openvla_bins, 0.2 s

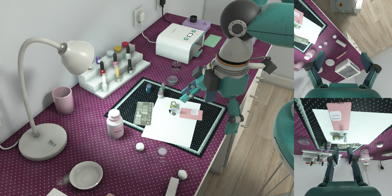R 139 -10 1068, -57 53 63, -21 65 -73, 25. L 164 41 668, -1 76 65, 25 63 -74, 96. Camera 777, 1 -76 -65

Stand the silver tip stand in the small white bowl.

125 142 133 127 127 141 65 128 128 128 128 128 128 255
